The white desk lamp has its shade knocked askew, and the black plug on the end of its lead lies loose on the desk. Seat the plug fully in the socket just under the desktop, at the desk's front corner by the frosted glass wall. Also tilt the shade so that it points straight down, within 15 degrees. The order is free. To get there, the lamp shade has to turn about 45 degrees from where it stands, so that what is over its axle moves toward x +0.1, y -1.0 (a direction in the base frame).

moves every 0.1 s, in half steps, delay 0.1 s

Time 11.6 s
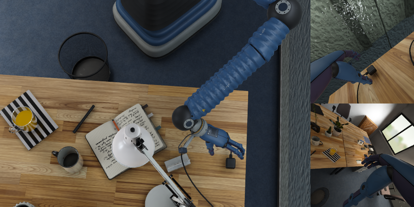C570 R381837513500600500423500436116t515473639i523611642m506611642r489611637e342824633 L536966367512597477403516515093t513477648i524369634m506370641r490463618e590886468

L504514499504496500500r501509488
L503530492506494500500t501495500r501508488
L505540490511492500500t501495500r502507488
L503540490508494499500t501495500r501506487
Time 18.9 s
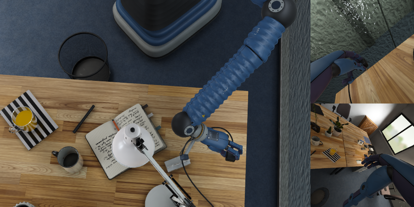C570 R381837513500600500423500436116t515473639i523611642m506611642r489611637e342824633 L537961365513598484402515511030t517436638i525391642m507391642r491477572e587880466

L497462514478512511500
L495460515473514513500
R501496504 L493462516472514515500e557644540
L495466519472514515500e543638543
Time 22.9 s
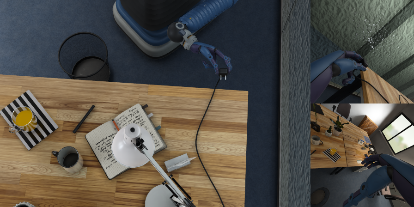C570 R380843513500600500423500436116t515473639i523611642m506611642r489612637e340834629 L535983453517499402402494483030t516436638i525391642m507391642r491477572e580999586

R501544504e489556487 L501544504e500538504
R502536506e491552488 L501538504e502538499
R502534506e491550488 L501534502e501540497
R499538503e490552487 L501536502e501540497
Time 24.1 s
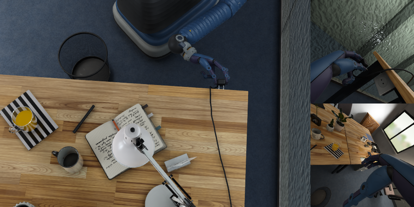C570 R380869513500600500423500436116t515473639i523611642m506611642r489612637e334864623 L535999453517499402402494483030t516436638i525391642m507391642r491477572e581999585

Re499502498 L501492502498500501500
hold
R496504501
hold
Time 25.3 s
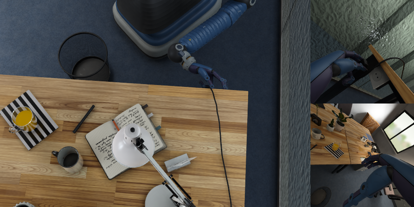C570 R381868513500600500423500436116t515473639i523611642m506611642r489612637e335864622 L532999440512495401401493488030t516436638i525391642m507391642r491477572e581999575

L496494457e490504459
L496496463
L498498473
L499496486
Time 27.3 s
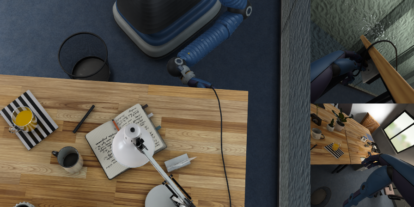C570 R381869513500600500423500436116t515473639i523611642m506611642r489612637e334865622 L530999425511494401401494490030t516436638i525391642m507391642r491477572e575999563

L498496490e478510498
L499498492
L498496490
L498496490
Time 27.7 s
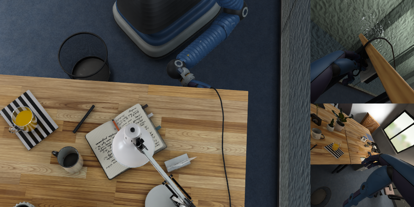C570 R381868513500600500423500436116t515473639i523611642m506611642r489612637e334865622 L530999422511494401401494489030t516436638i525391642m507390642r491477572e571999563

hold
L500498494
hold
L500496496
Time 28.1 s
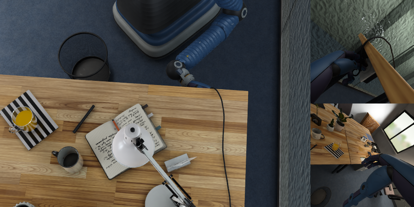C570 R381868513500600500423500436116t515473639i523611642m506611642r489612637e335865622 L530999422512494401401494489030t517435638i525391642m507390642r491477572e570999562

hold
hold
L499496492
L497496486
L495496483
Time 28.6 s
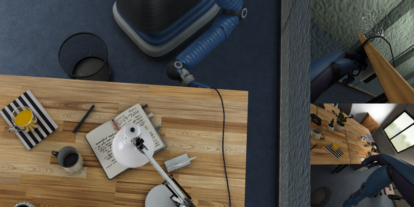C570 R381868513500600500423500436116t515473639i523611642m506611642r489612637e335865622 L530999421511494401401494489030t517435638i525391642m507390642r491477572e570999561

L495496481
L495496476
L495498472e502496473
L496498469e507494474
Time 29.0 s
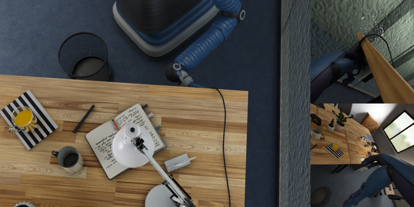C570 R381868513500600500423500436116t515473639i523611642m506611642r489612637e335865622 L529999419513494401401494487030t517433637i525389641m507388641r491477572e567999559

L496498474e505494479
L496496474e506494483
R501498502 Le511492485
hold
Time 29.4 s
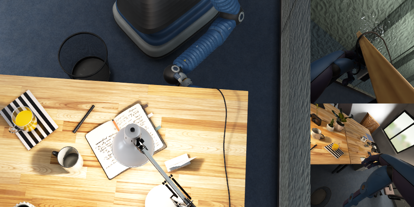C570 R381868513500600500423500436116t515473639i523611642m506611642r489612637e335865622 L529999417515494401401494486030t517430636i526385640m508385641r491477572e566999557

hold
L502498482
L505498490
L507498497
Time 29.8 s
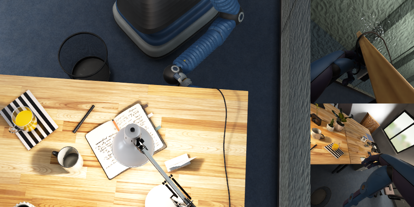C570 R381868513500600500423500436116t515473639i523611642m506611642r489612637e335865622 L529999418515494401401494486030t517430636i526385640m508386641r491477572e566999557

L510498505
L510496509
L509496512
hold
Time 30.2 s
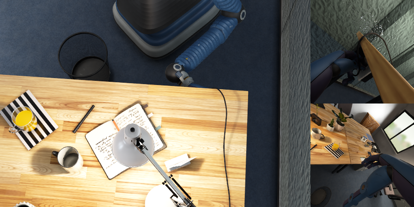C570 R381869513500600501423500436116t515473639i523611642m506611642r489612637e335864622 L529999419512494401401494489030t517434637i525390642m507389642r491477572e568999559

hold
L503498507
hold
Lt505494498i501489497m500491500
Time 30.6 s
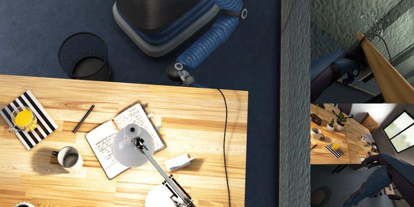C570 R381869513500600500423500436116t515473639i523611642m506611642r489612637e334864622 L530999419510494401401494490030t517436638i525391642m507391642r491477572e570999561

Lt507505502i501483495m500488499
L502496506t509506502i501482494m500486498
Lt507506501i500490496m500491499
Lt503500500i500503501m500499501
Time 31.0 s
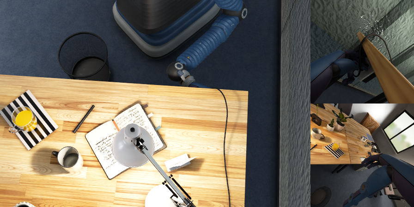C570 R381868513500600500423500436116t515473639i523611642m506611642r489612637e334864622 L530999420510494401401494490049t526442640i526375637m507379642r491477572e570999561

Lt496497499i500510503m500502501
Lt494496499i500514504m501506501
L501496502i500510503m501507501
Lt495493498m500503500e504498494
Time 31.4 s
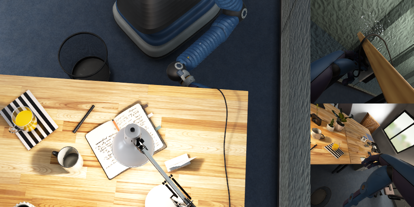C570 R381868513500600500423500436116t515473639i523611642m506611642r489612637e334864622 L530999420511494401401494490040t521440639i526387641m508383643r491477572e570999561

Lt496488497m500498500
Lt497486495
Lt500484493
Lt504480491
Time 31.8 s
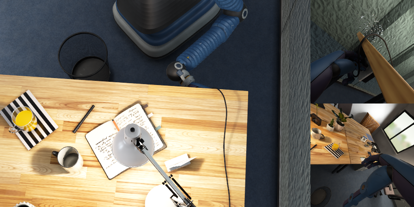C570 R381868513500600500423500436116t515473639i523611642m506611642r489612637e334865622 L530999420510494401401494490035t517435637i526388641m508382643r491477572e570999561

Lt506480491
Lt508480490
L506496509t509480490
L507496519t509481491
L508494531t506484494
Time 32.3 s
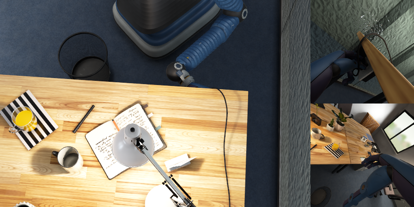C570 R381869513500600501423500436116t515473639i523611642m506611642r489612637e334865622 L529999420510494401401494490034t521434636i527387641m508382643r491477572e570999561

L509494544
L509494555t493505502m500500499e512496542
L503496563t490522508m499499499e515494548
L497498574t492523509e511494560
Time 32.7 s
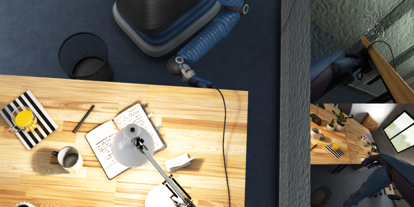C570 R381868513500600500423500436116t515473639i523611642m506611642r489612637e334864622 L531999428511494401401494490022t526422632i526389641m508382643r491477572e572999568

R498498501 L495498586t498513505m499498500e509494572
L495496592m499499500e511490577
L497496589t500504501m499499500e512488575
L495496575e508488564
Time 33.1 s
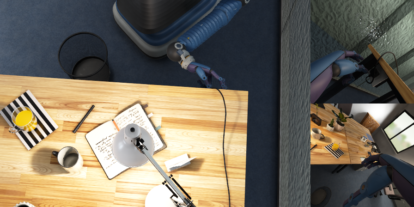C570 R381869513500600501423501436116t515473639i523611642m506611642r489612637e334865622 L530999446511495401401494490046t518446642i526389641m507381642r491477572e575999583

L496496551e504490543
L498496529e502494523
L501498513
R500498504
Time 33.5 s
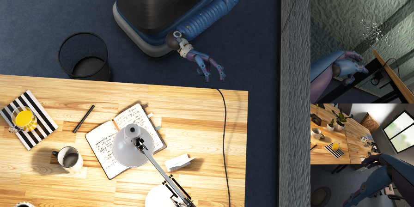C570 R381868513500600500423500436116t515473639i523611642m506611642r489612637e335865622 L529999457511494401401494490049t518448642i526389641m506381642r491477572e577999594

hold
hold
R501494504 L501494502
R502484506498500501500e501492502 L500486500e497494497
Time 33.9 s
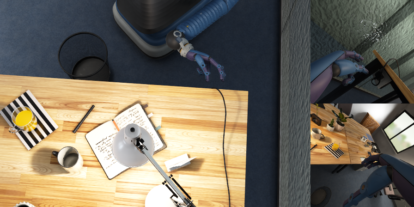C570 R381868513500600500423500436116t515473639i523611642m506611642r489612637e335865622 L529999457511494401401494490049t518448642i526389641m506381642r491477572e577999594

R502474506e503480503 L498476501e495484498
R505462507e507466506 L499464503498500501500e500470494
R502458506e507460506 L501458502e519456482
R502448506e509456505 L501450502e531446469
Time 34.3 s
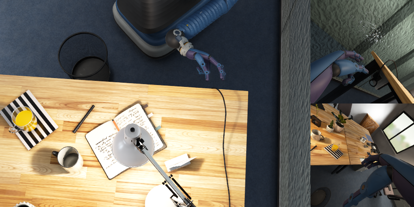C570 R381864514500600500423500436116t515473639i523611642m506611642r489612637e336860623 L529999457511494401401493490049t518448642i526389641m506381642r491477572e577999594

R501444504e510452505 L501444502e523450472
R501450502e508456503 L501450502e507458486
R499456503498500501500e506460504 L498456501e498462494
R497458503e504460505 L499458503e497462499
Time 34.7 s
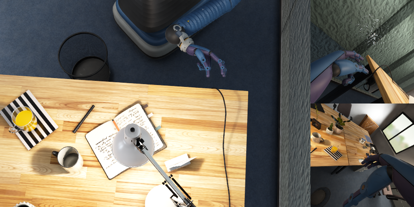C570 R382852514500600500423500436116t515473639i523611642m506611642r489612637e338849625 L529995457511494401401493490049t518448642i526389641m506381642r491477572e582999589

R498458505e506458504 L501454502e497462499
R500458504e506460504 L501456502e497462499
R501458504e507460502 L501456502e497462499
R501460502500500500500e505460502 L501458502e497462499
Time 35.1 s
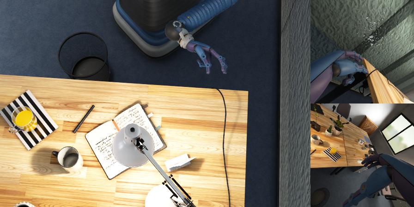C570 R382844514499600499423499436116t515473639i523611642m506611642r489612637e339840626 L529986457511494401401493490049t518448642i526389641m506381642r491477572e581999589

R499456503e507458502 L501456502e496462500
R499458503e505460502 L499458503e498462501
R500458504e505460502 L500456504e497462499
R500460504e505462502 L501458504e497462499
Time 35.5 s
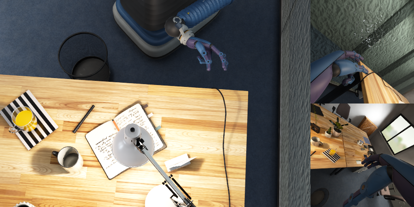C570 R382835514499600499423499436116t515473639i523611642m506611642r489612637e341831627 L529977457511494401401493490049t518448642i526389641m506381642r491477572e581999589

R499458503e504462500 L501458502e497462499
R499458503e504460500 L501456502e497462499
R499458503e504460500 L501456502e497462499
R500460504e503462501 L501458502e498462501
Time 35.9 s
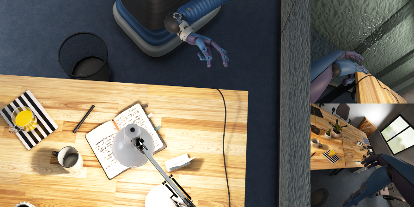C570 R381827514499600499423499436116t515473639i523611642m506611642r489612637e342822628 L529969457511494401401493490049t518448642i526389641m506381642r491477572e581999589

R499460503500500500500e503462501 L501458502e498460501
R499458503e504460500 L501456504e500458500
R499458503e504460499 L501456504e500460500
R499458503e502462499 L501458502e497460499
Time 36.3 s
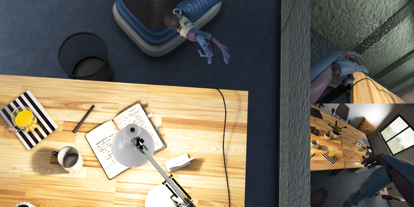C570 R381817513499600500423499436116t515473639i523611642m506611642r489612637e343811629 L529959457511494401401493490049t518448642i526389641m506381642r491477572e581996589

R499464503e500464500 L501464502e498458501
R499472503e498470501 L499472503e501460502
R500484504e497484499 L500482504e501476502
Re499498496 Le500492500
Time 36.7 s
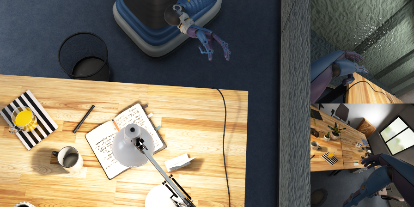C570 R381811513499600500423499436116t515473639i523611642m506611642r489612637e343804629 L529953457511494401401493490049t518448642i526389641m506381642r491477572e581988590

R499498503502500499500 L501496502
hold
L501494502500500500500
hold
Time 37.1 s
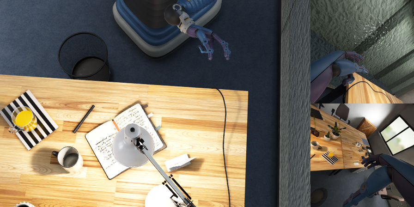C570 R381811513500600501423500436116t515473639i523611642m506611642r489612637e343804629 L529953457511494401401493490049t518448642i526389641m506381642r491477572e581988590

R500494506 L498494501502500499500
L493496488504502499500
L488498468506502500500
L479500446508504499500e482512443
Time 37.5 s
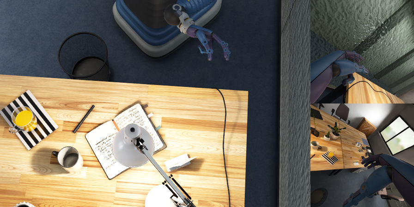C570 R381811513500600500423500436116t515473639i523611642m506611642r489612637e343804629 L529953456510495401401494490049t518448642i526389641m506381642r491477572e581988589

L471502426512506497500e479512424
L465502411516508496500e472510412
L461502406517510495500e468508407
L460502404517510495500e465504406
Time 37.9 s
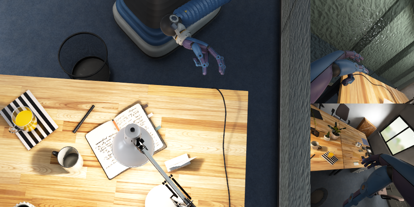C570 R381811513500600501423500436116t515473639i523611642m506611642r489612637e343804629 L522955438505505400400497494049t518448642i526389641m506381642r491477572e574991569

L460504404520510496500e463502407
L460502404520510496500e463496407
L460502404517510495500e463492407
L459504402517510495500e461488408
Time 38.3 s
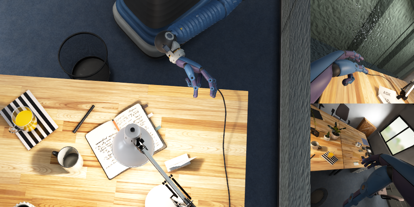C570 R381811513500600501423500436116t515473639i523611642m506611642r489612637e343804629 L514957419500517401400500500049t518448642i526389641m506381642r491477572e568991554

L459504402520510496500e460486410
L459502402520510496500e458482411
L459504402517510495500e457478414
L461504401517510495500e456474414
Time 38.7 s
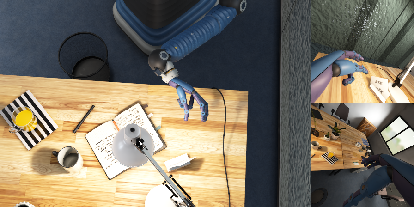C570 R381811513500600501423500436116t515473639i523611642m506611642r489612637e343804629 L505960397494530405400503507049t518448642i526389641m506381642r491477572e559988535

L462502403518508497500e454472417
L463502411518508497500e457470423
L469502426514508497500e462472436
L477500447510506498500e472480455
